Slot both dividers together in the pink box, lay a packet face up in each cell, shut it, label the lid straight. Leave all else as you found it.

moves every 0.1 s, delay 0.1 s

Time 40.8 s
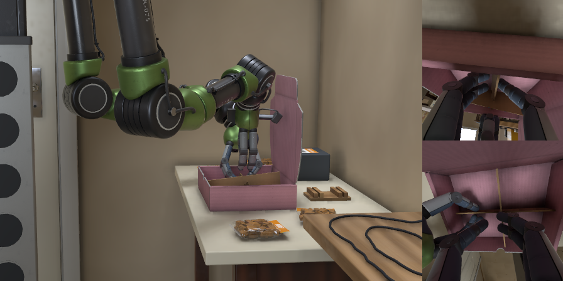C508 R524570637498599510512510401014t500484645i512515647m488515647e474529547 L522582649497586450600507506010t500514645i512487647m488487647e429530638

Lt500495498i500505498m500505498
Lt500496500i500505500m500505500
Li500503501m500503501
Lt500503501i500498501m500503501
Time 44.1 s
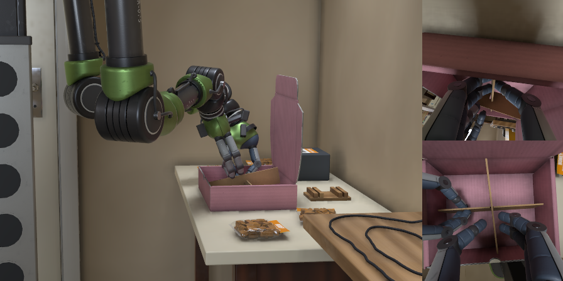C508 R517574634538592498515492402020t500481645i512518647m488518647e466530539 L523583651498586449599507508000t500508644i512493646m488495646e430530639

R499513499 Li500518490
hold
hold
Rt500504500i500496500m500495500
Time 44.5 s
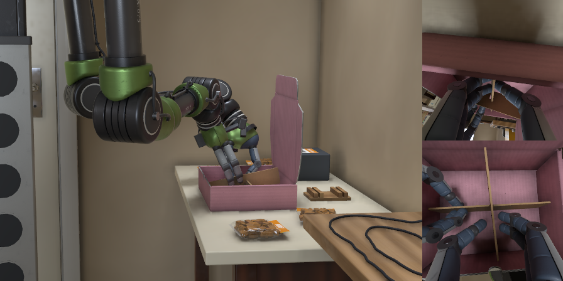C508 R517579634540592498516491402020t500481645i512518647m488518647e466530538 L523583651498586449599507508000t500508644i512493646m488495645e430530639

Rt500505500i500495500
Rt500505500i500495500m500495500
Rt500505500i500495500m500494500
Rt500505500i500495500m500494500
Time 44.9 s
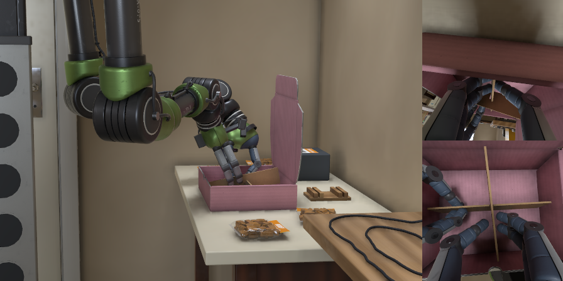C508 R517579634540592498516491402012t500485645i512514647m488514647e466530538 L523583651498586449599507508000t500508644i512493646m488495645e430530639

Rt500505500i500495500m500494500
Rt500505500i500495500m500494500
Rt500505500i500495500m500495500
Rt500504498i500496498m500496498
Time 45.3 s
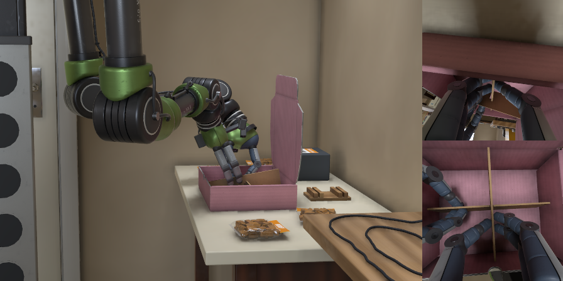C508 R517579634540592498516491402001t500491646i512509647m488508647e466530538 L523583651498586449599507508000t500508644i512493646m488495646e430530639

Rt500512493i500490495m500489494
Rt500520487i500484491m500483490
Rt500522487i500482491m500482491
hold
